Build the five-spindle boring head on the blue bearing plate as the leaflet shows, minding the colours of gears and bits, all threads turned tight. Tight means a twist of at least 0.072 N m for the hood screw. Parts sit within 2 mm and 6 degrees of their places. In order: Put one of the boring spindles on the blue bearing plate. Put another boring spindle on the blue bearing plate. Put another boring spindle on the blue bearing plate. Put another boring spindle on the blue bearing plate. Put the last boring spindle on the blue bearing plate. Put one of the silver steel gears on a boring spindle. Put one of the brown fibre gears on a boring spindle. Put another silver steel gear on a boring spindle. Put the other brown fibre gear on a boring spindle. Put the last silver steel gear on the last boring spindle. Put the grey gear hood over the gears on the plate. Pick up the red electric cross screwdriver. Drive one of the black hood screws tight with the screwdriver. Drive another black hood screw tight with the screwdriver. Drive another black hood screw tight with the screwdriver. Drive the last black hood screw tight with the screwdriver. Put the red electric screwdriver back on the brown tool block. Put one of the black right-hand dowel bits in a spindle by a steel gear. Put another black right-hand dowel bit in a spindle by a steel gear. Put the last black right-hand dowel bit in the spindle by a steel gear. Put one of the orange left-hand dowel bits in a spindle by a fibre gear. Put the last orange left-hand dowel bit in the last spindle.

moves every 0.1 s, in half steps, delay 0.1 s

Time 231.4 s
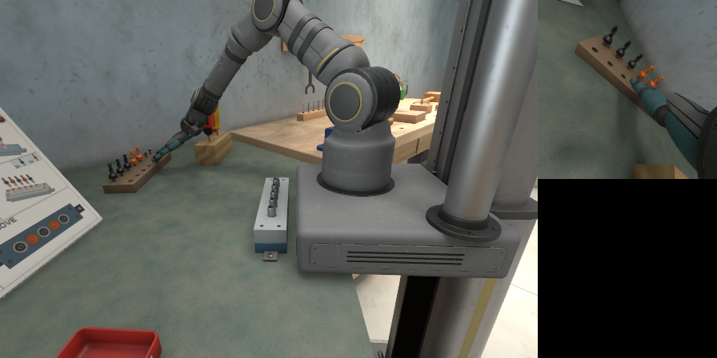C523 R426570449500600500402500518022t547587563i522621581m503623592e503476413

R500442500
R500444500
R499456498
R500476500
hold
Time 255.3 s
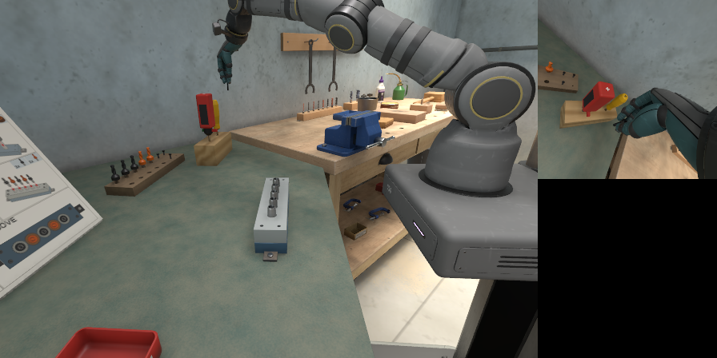C523 R467510469500600500445500583002t513532605i520547605m505547605e538484396

hold
hold
hold
hold
hold
R505504491500496500500
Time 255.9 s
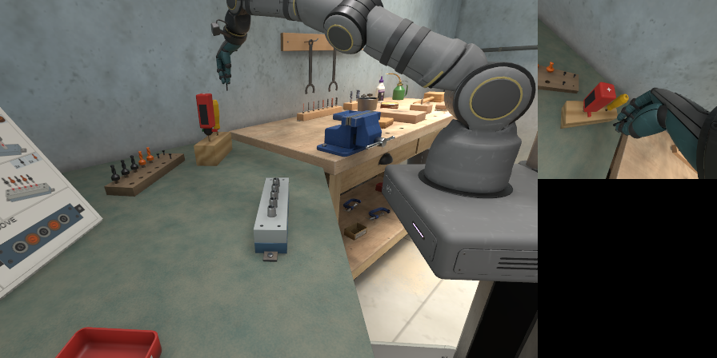C523 R466510468500600500445500583002t513532605i520547605m505547605e538484396

R511510480500490500500
R524522458500480500500
R536534435500470500500
R550548412500458500500
R562560392499450498500
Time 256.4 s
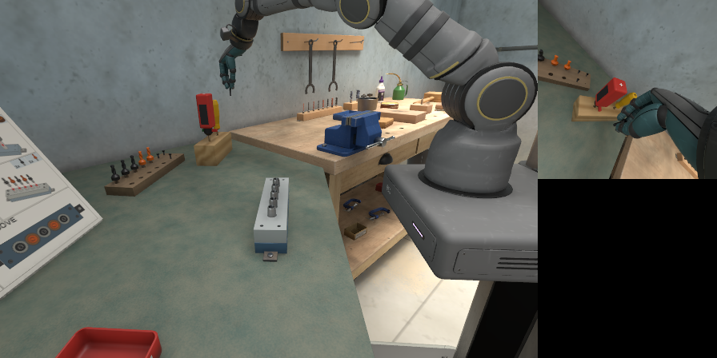C523 R469514462500600500436500577002t513532605i520547605m505547605e541474386

R569568383499446498500
R571572378499444498500
R571572378499442498500
R571570378499442498500
R569570379497442497500
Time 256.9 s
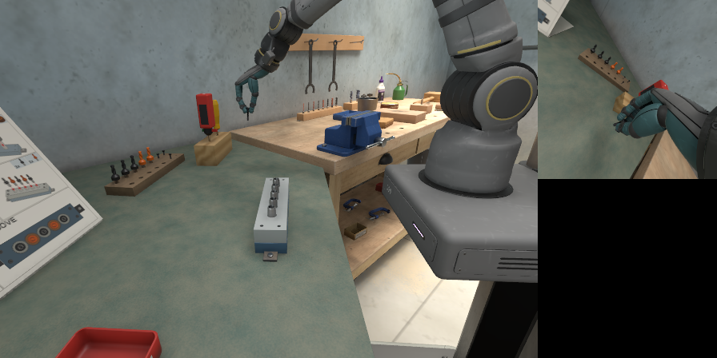C523 R485529434499600501409499541002t513532605i520547605m505547605e562457375

R569570379497442497500
R568570381497442497500
R568568386497444499500
R559564402497450499500
R545560421497460499500
